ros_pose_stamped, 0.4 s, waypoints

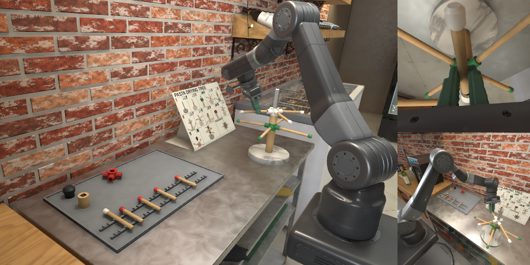R 523 -395 232, -27 -32 -91, 77 -64 0, 11. Base. Camera 18 759 577, 54 -76 -35, -81 -59 5
pose: {position: {x: 0.5227, y: -0.3953, z: 0.2317}, orientation: {x: 0.884, y: 0.414, z: -0.197, w: 0.090}}
gripper: {position: 0.0106}
base: {forward: 0.0000, left: 0.0000, turn_left: 0.000}

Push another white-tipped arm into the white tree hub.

pose: {position: {x: 0.5128, y: -0.4077, z: 0.2314}, orientation: {x: 0.884, y: 0.414, z: -0.197, w: 0.090}}
gripper: {position: 0.0000}
base: {forward: -0.0002, left: -0.0002, turn_left: 0.000}
